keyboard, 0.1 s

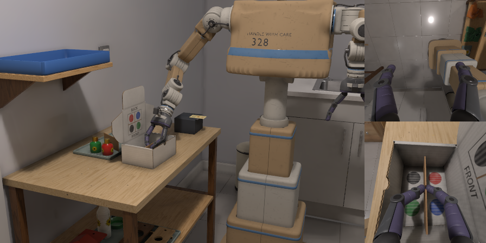R -126 521 1482, -36 74 -57, -87 -4 49, 0, tips 0 -7 145, 0 7 146. L 588 357 1301, 0 100 0, -93 0 37, 126, tips 0 75 146, 0 -74 147. Base. Camera 574, 0 27 96, 100 0 0

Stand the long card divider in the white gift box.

R> a1 f1
